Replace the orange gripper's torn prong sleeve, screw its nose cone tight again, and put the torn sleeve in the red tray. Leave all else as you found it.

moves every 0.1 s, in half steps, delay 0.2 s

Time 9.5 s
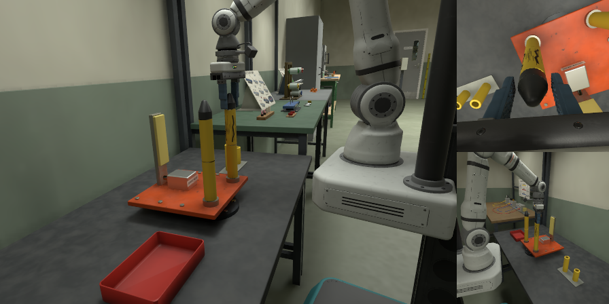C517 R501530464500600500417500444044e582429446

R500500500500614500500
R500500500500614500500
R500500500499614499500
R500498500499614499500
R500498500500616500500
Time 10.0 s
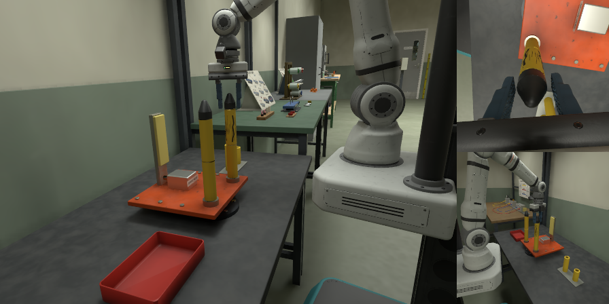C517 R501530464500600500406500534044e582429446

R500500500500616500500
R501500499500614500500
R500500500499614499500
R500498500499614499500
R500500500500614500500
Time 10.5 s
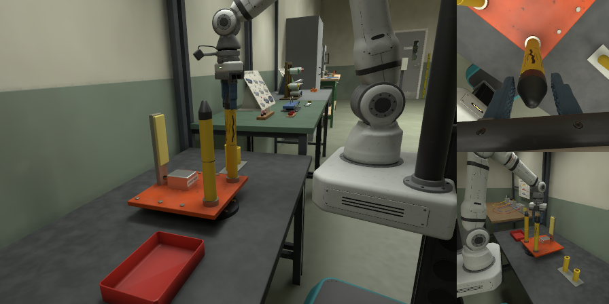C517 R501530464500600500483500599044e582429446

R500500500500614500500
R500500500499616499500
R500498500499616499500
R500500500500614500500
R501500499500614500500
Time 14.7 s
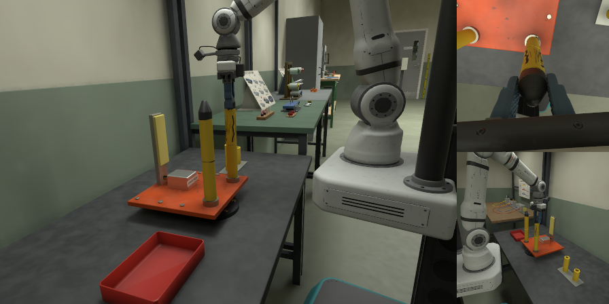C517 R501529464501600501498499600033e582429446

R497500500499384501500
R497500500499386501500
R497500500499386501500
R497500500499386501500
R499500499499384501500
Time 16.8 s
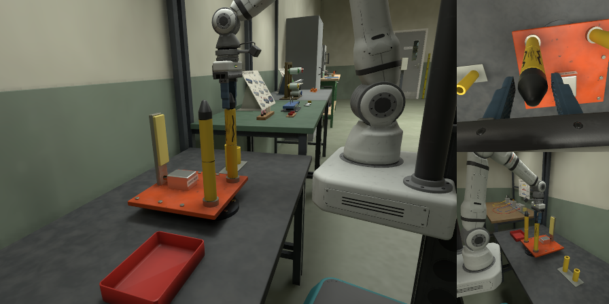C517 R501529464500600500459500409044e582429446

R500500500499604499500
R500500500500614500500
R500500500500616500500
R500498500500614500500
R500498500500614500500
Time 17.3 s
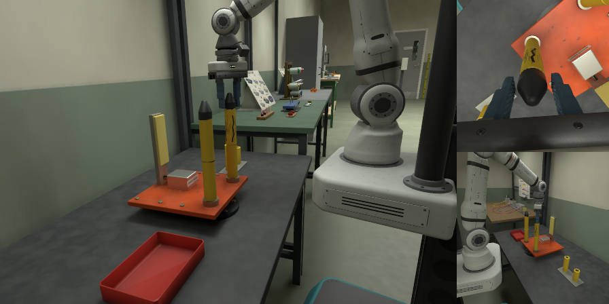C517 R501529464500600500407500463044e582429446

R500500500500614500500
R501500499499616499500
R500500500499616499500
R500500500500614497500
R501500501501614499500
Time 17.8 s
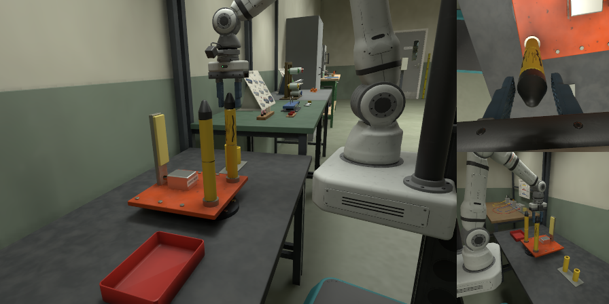C517 R501529464500600500422500562044e582429446

R500500500500614500500
R500500500500614500500
R500500500499616499500
R500500500499616499500
R500498500500614500500
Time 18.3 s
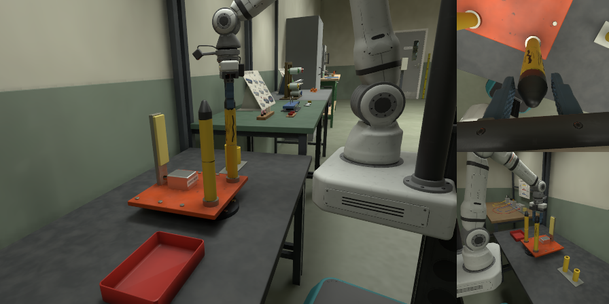C517 R501529464500600500514500599044e582429446

R500498500500614500500
R500500500500614500500
R500500500500614500500
R500500500500616500500
R501500499499616499500
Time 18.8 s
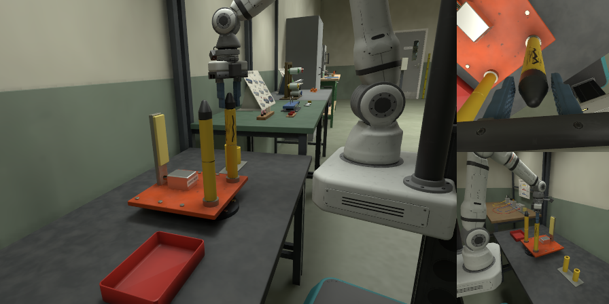C517 R501529464500600500593500538044e582429446

R500500500499614499500
R500500500500614500500
R500500500500614500500
R500498500500614500500
R500500500500616500500
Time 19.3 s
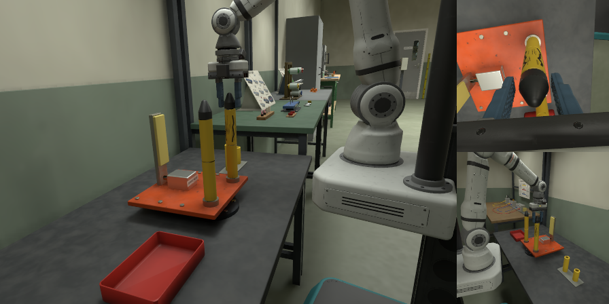C517 R501529464500600500579500438044e582429446

R500500500500614500500
R500500500500586500500
R500498500500542500500
hold
hold
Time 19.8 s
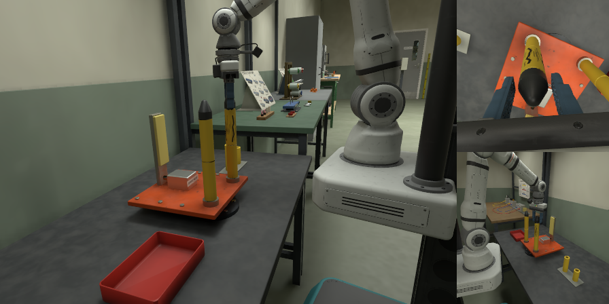C517 R501529464500600500500500400044e582429446

R500500500500498500460
R500500500500498500460
R500500500500500500460
R500500500500500500460
hold
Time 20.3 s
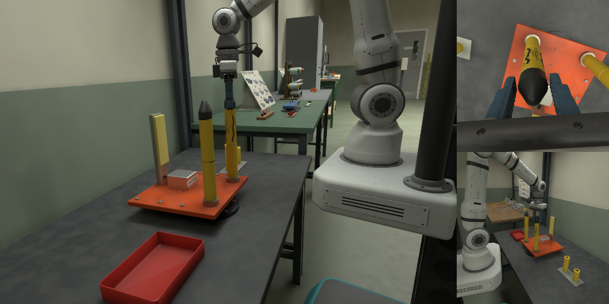C517 R501529464499600500499500400034e582429446

hold
hold
R501500501500470500500
R501500501500426500500
R501500501500396500500
R501500501500386500500
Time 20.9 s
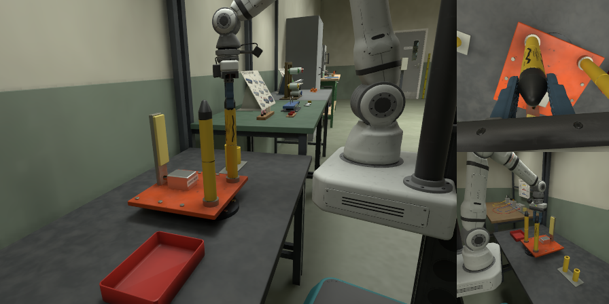C517 R501529464500600500524500403033e582429446

R501500501500384500500
R500500503501384501500
R500500503501384501500
R500500503501384501500
R500500503501384501500
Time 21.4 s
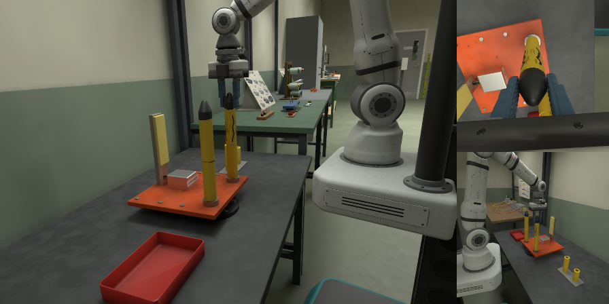C517 R501529464500600500596500471033e582429446

R500500503501384501500
R497500503500384503500
R497500503500384503500
R497500503500384503500
R497500503499384501500
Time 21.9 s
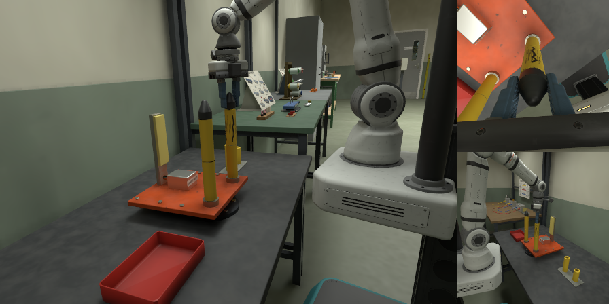C517 R501529464501600500573499568033e582429446

R497500503499384501500
R496500502499384501500
R497500500499384501500
R497500500499384501500
R497498500499384501500
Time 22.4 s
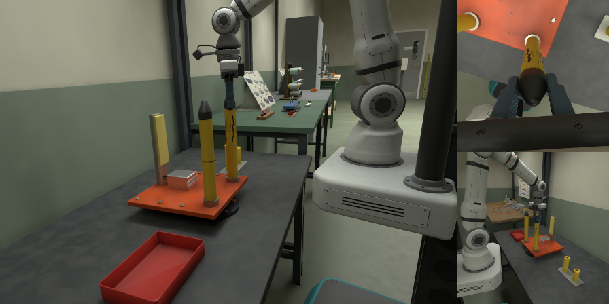C517 R501529464501600501477499597033e582429446

R497498500499384501500
R497498500499386501500
R497498500499386501500
R499498499497384500500
R499498499497384500500
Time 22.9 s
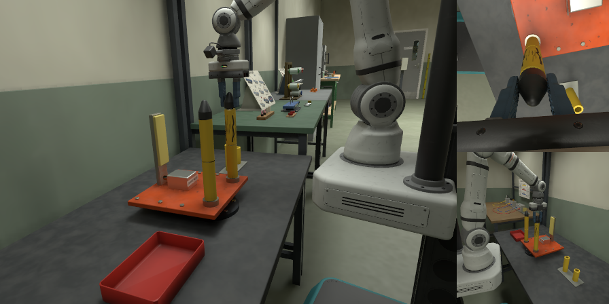C517 R501529464500600501404500529033e582429446

R499498499499386501500
R499498499500386500500
R500498500500384500500
R500498500499386501500
R500498500500414500500
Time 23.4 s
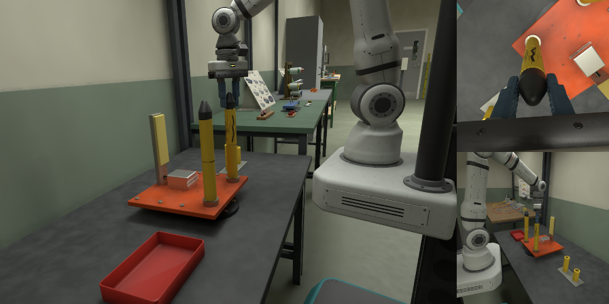C517 R501529464500600500427500432033e582429446

R500498500500458500500
hold
hold
R500498500500500500511
hold
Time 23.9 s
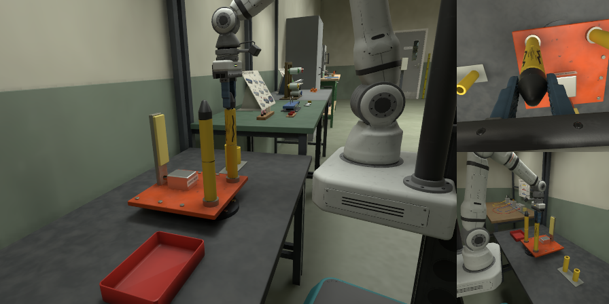C517 R501529464500600500459500409033e582429446

hold
hold
hold
R500500500500530500500
R500500500500574500500
R500500500500604500500
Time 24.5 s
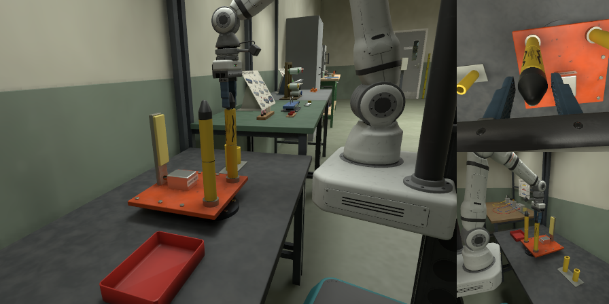C517 R501529464500600500457500410044e582429446

R500500500500614500500
R500500500500616500500
R501500499500616500500
R501500499500614500500
R500500500499614499500
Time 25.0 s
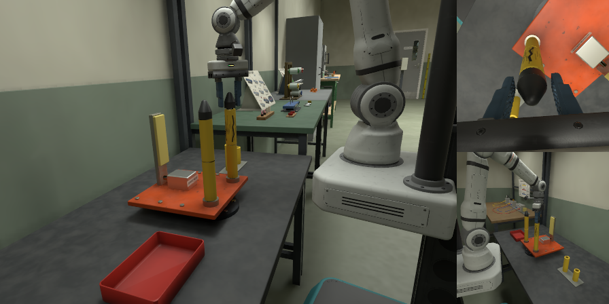C517 R501529464500600500401500483044e582429446

R501500501499614499500
R501500501500614500500
R500500500500614500500
R500500500500616500500
R500500500499616499500
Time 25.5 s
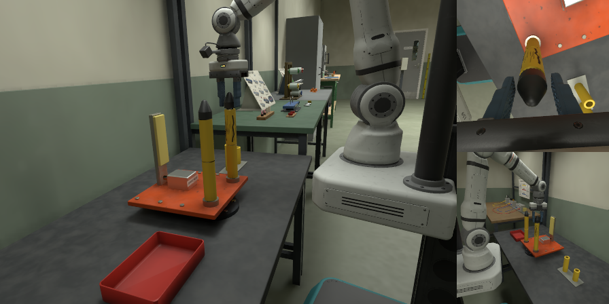C517 R501529464500600500436500577044e582429446

R500500500499614499500
R500500500500614500500
R500500500500614500500
R501498499499614499500
R500500500499616499500
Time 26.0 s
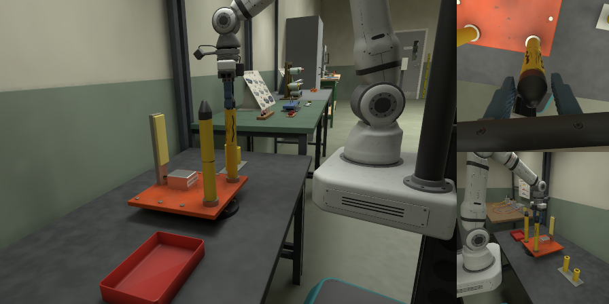C517 R501529464500600500534500594044e582429446

R499500501500616500500
R500500500500614500500
R501500499500614500500
R500500500499614499500
R500500500499614499500
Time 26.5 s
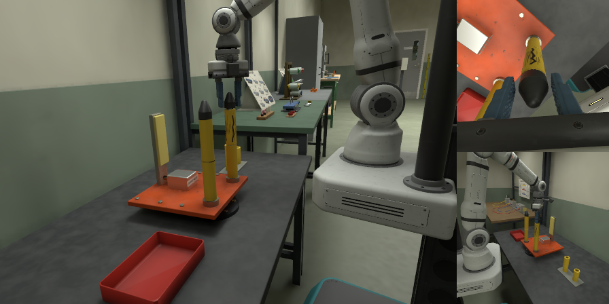C517 R501529464500600500598500517044e582429446

R500500500500616500500
R500500500500616500500
R500498500500614500500
R500500500499614499500
R500500500500614500500
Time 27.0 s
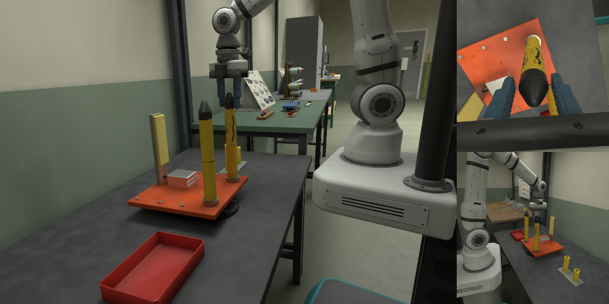C517 R501529464500600500564500423044e582429446

R500500500501586499500
R500498500500540500500
R500500500500510500500
hold
hold
